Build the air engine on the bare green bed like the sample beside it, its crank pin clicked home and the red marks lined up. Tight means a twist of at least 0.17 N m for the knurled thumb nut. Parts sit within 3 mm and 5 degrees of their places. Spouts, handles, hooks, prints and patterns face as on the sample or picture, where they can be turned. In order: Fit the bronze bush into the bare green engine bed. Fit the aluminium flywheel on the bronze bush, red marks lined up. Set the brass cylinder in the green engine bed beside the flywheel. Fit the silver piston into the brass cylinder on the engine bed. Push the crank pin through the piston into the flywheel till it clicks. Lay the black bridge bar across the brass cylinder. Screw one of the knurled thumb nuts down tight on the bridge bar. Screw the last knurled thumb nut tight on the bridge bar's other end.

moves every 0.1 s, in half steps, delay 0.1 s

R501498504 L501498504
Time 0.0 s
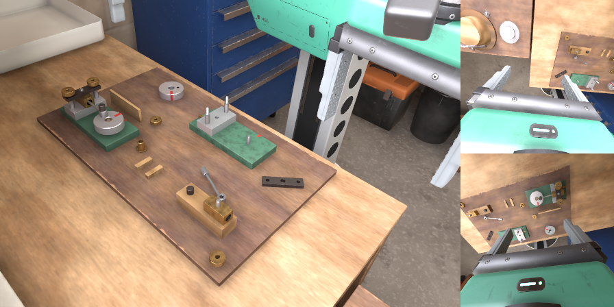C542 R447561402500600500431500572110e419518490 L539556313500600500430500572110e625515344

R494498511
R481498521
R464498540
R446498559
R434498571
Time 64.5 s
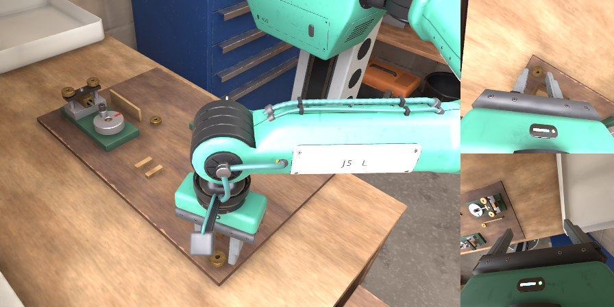C542 R395561456500600500431500572110e412531544 L502620324501600500407501536038e594559332

hold
hold
L500498502
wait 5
L500510502500500502500
L500520502
L502522502
L502518502
L502512502
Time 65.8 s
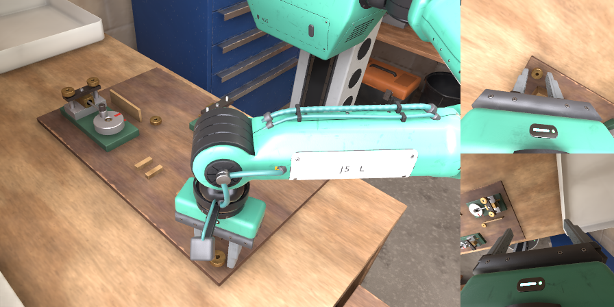C542 R395561456500600500431500572110e412531544 L502624324500600500407500536038e594561332

hold
L502500500
L500500500500500500462
hold
L502498502
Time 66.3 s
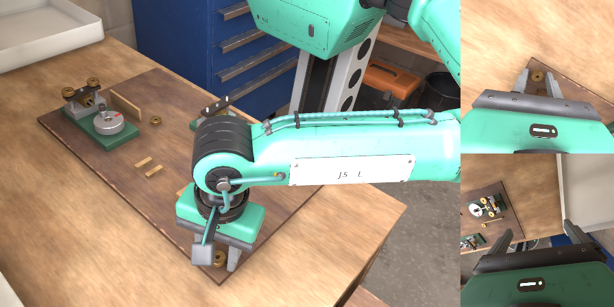C542 R395561456500600500431500572110e412531544 L502626324500600500407500536032e594561332

L502498502
L502496502
L501482504
L502466510
L503448530500496500500
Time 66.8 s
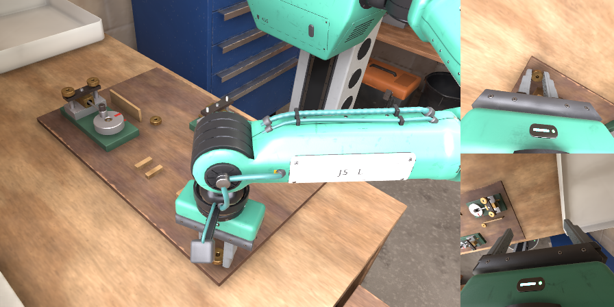C542 R395561456500600500431500572110e412531544 L502624324500600500407500536024e594561332

L502438552500492500500
L502440577500492500500e496472499
L502448591500490500500e492476499
L503460601500488500500
L504470603502488500500
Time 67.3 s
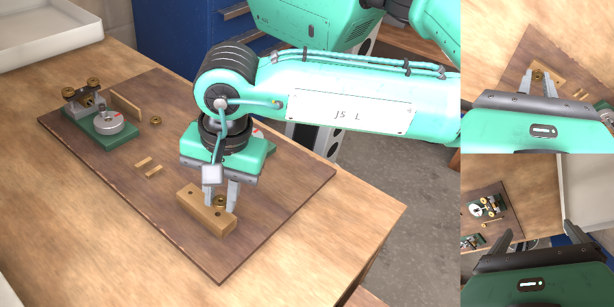C542 R395561456500600500431500572110e412531544 L502610341500600499404500529024e595555331

L502474605502488500500
L502478605502488500500
L502482605502488500500
L502484607500488500500e456492501
Re499496496 L502488607500488500500e448488504
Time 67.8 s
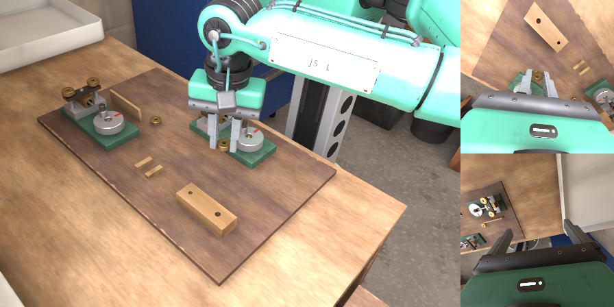C542 R395561456500600500431500572110e412531544 L502604372500600499401500517024e586553332

L504490607502488500500
L504494605502488500500
L502494605500488500500
L503498601500488500500
L504502592502490500500
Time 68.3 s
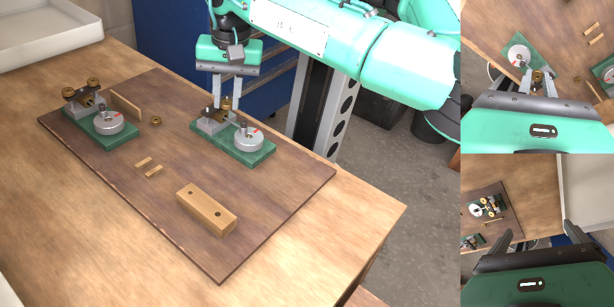C542 R395561456500600500431500572110e412530545 L503603396500600499400500507024e572551334

L503506570502492500500
L503508546500494500500
L504508524
L504508512
hold
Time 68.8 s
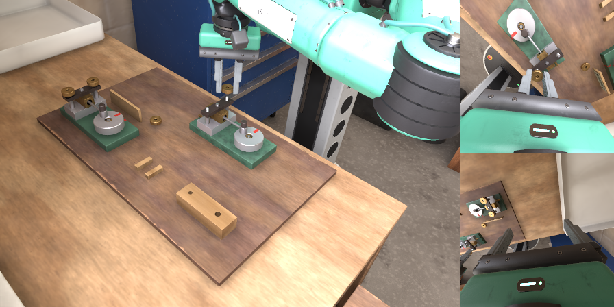C542 R395561456500600500431500572110e412530545 L503605410500600499400500502024e559552337

hold
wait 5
L502500498
hold
hold
hold
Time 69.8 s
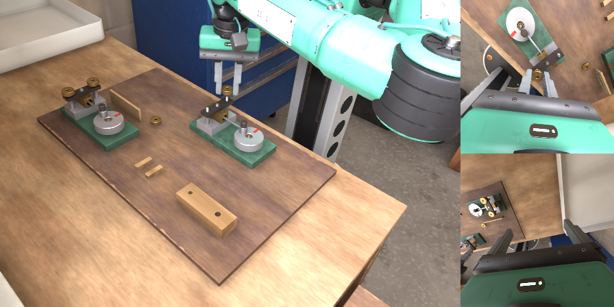C542 R395561456500600500431500572110e412530545 L503605410500600499400500502024e559553337

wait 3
L504500501
L504504501
L504508499
L502510500
L502510500
L502508500e502500498
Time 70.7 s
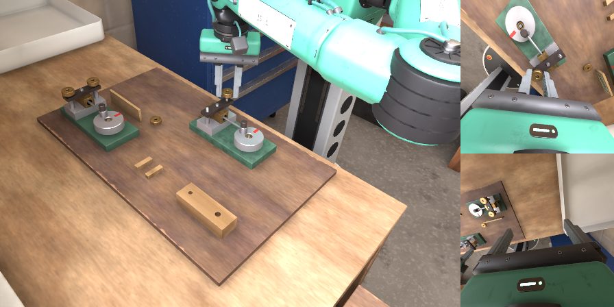C542 R395561456500600500431500572110e412530545 L503608410500600499400500502024e559554337

L504504499
hold
hold
L504500501500530500500
L504500501500564500500
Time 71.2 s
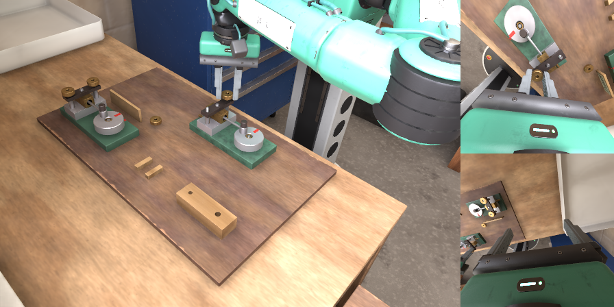C542 R395561456500600500431500572110e412531545 L503608410500600499400500504024e559553337

L504500501500592500500
L504500501500608502500e502500500
L504500501500614502500
L504500501500616500500
L504500501500616500500
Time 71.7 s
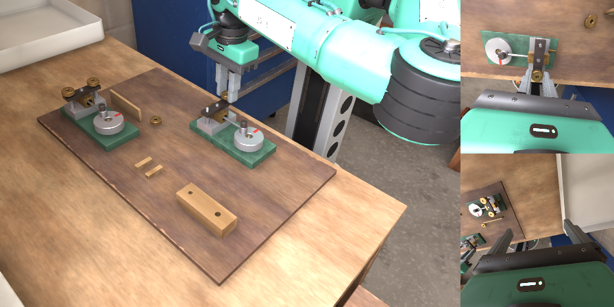C542 R395561456500600500431500572110e412531545 L503608410499600499440500580024e560553337

L504500499500614500500e502498498
L504500499498616500500
L504500499498618502500
L504500499500616502500
L504500499498614500500
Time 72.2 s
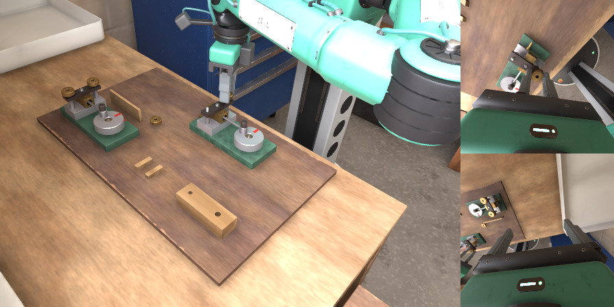C542 R395561456500600500431500572110e412530545 L503608410499600500538501593024e560554337

L504500499498616500500e498496500
L504500499498618500500
L504500499498616502500
L504500499498616502500
L504500499498616502500e500498500
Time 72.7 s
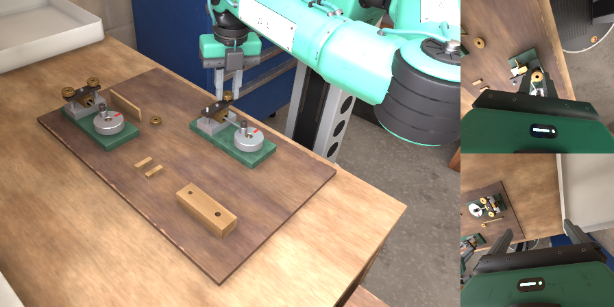C542 R395561456500600500431500572110e412530545 L503608410499600500599501514024e560554337

L504500499498616502500
L502498500498616502500
L502498500498616502500
L502498500500614502500e500500500
L502498500500614502500
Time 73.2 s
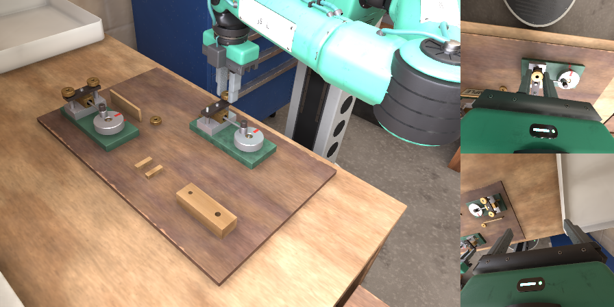C542 R395561456500600500431500572110e412530545 L503608410500600500562500422024e560554337

L502498500500616502500
L502498500500614502500e500500500
L502498500500614502500
L502498500500610502500
L502498500500586502500
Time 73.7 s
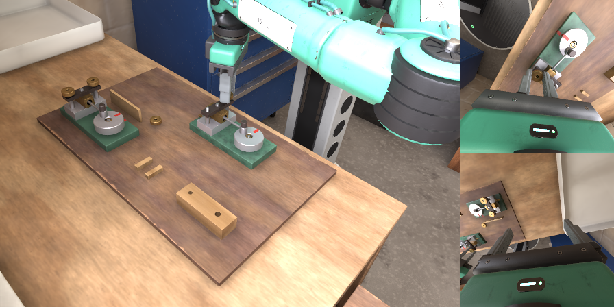C542 R395561456500600500431500572110e412530545 L503608410500600500456500410024e560554337

L502498500500558502510
L504498501500516500509
L504498501500478500500e498496500
L502500502500438500500
L502500500500410500500
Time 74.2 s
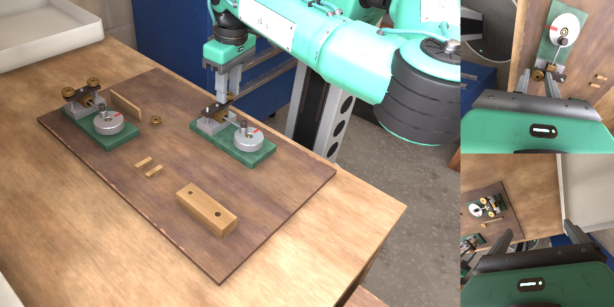C542 R395561456500600500431500572110e412530545 L503608410500600500453500412033e560553337

L502500500500396500500
L502498500500392500500e502498498
L502498502500390500500
L504498501500390500500
L504498499500392500500
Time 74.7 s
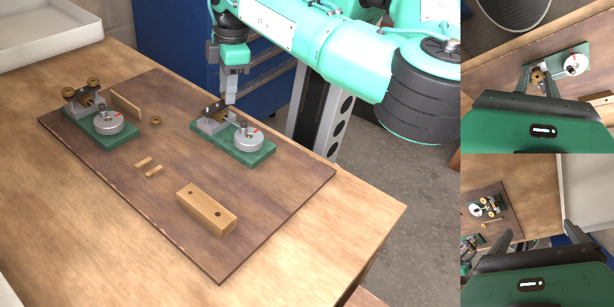C542 R395561456500600500431500572110e412530545 L503608410500600500537500407033e560553337

L502498500500390500500e502500498
L502498500502388500500
L502500500502388500500
L502500500500390500500e498500500
L502498500500392500500
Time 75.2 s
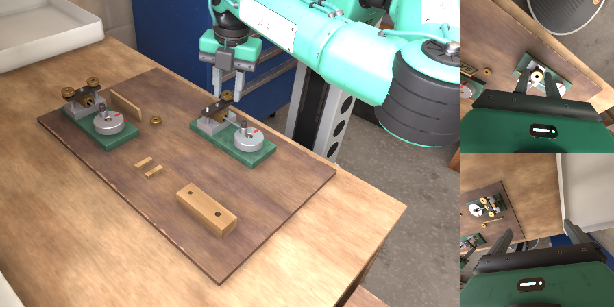C542 R395561456500600500431500572110e412531545 L503608410499600500600501491033e560554337

L502498502500392500500
L504500501500390500500e500498500
L502498500500392500500
L502498500502390500500
L502500500502390500500
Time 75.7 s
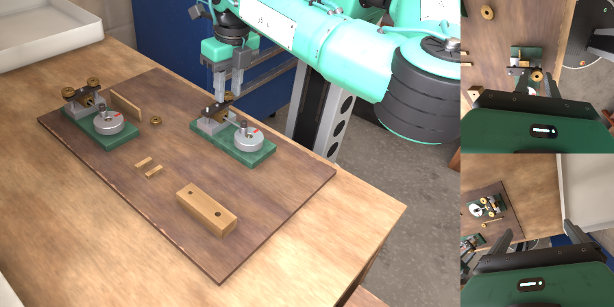C542 R395561456500600500431500572110e412530545 L503608410499600499562501578033e560553337

L502500500500390500500
L502498500500390500500e498498500
L502498502502390500500
L504498499502390500500
L504498499502390500500
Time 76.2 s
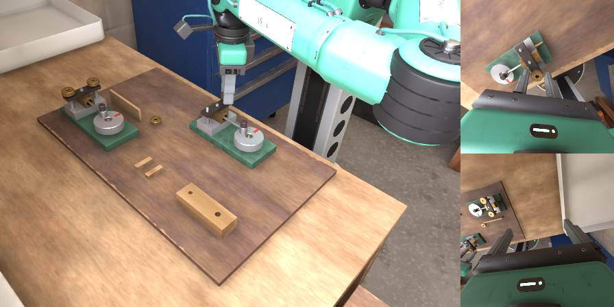C542 R395561456500600500431500572110e412531545 L503608410499600499468500595033e560554337

L502498500500390500500e500496498
L502498502500390500500
L502498502500390500500
L504500501502392500500
L502500500502406500500
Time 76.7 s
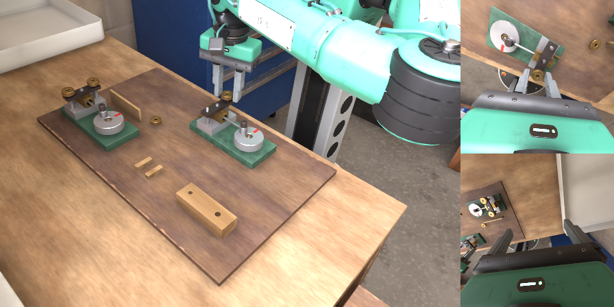C542 R395561456500600500431500572110e412530545 L503608410500600499403500526033e559554337

L502498500500424500500
L502498500500454500500
hold
hold
L502498500500500500467
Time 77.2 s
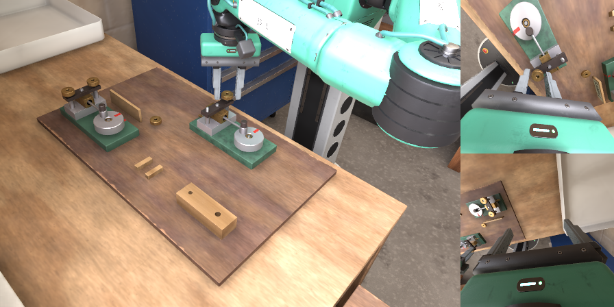C542 R395561456500600500431500572110e412530545 L503608410500600500401500489033e560555337

hold
hold
hold
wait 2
L504500499500530500500e502492498
L504500499498562500500
